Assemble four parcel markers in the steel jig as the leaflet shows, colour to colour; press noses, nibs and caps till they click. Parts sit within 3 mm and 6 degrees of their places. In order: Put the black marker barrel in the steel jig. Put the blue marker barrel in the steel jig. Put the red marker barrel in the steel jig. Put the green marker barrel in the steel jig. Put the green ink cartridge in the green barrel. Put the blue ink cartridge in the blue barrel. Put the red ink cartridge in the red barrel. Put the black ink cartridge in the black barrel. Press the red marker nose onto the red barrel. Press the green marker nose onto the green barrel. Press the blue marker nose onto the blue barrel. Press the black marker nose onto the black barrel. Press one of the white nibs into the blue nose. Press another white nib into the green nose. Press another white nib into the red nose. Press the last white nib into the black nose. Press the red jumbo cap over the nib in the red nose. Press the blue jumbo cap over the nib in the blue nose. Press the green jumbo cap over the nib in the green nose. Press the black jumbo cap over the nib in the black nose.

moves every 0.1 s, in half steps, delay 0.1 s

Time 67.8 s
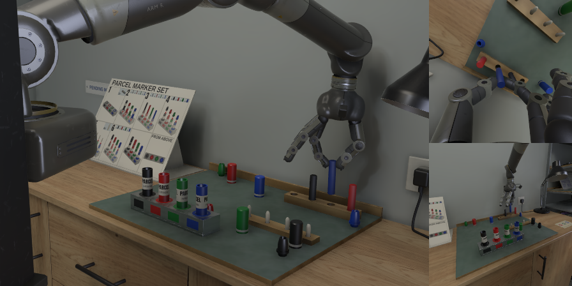C513 R569578561494600502404494526012t500482676i530605671m500517678r470605671e494480511

R436458474500514500500i500492504r500493504
R419478469498516501500
R411486466499516503500
R408486463499516503500i500497501r500499500
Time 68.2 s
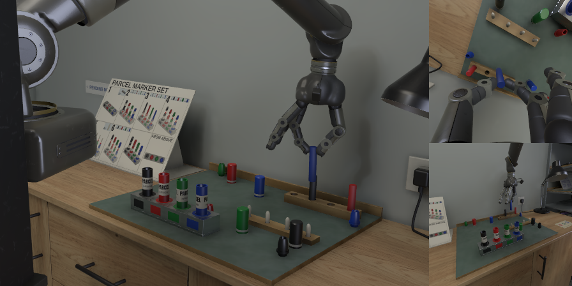C513 R552570555495600503408494538012t500482676i530597675m500517678r470598676e481454506

R403488463499516503500
R403488463498516501500
R405488463498518501500r500498501
R405486463499518503500
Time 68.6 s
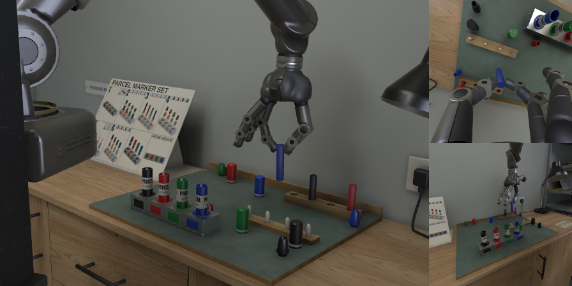C513 R533567547496600503413495548012t500482676i530595676m500517678r470597675e471441502

R405486463501516502500
R405488463499516503500
R404488465499516503500
R406488464498516501500
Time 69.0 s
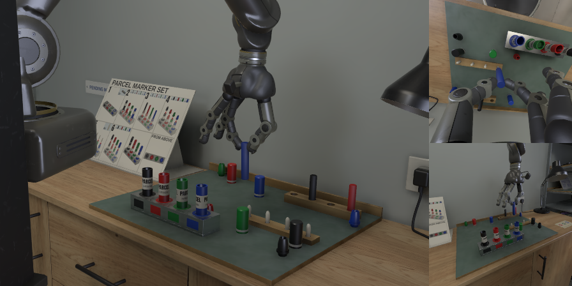C513 R512565539496600504420494559012t500482676i530594676m500517678r470595677e457429496

R411490466498516501500
R419492469499514503500
R443498480499508503500
R470506488
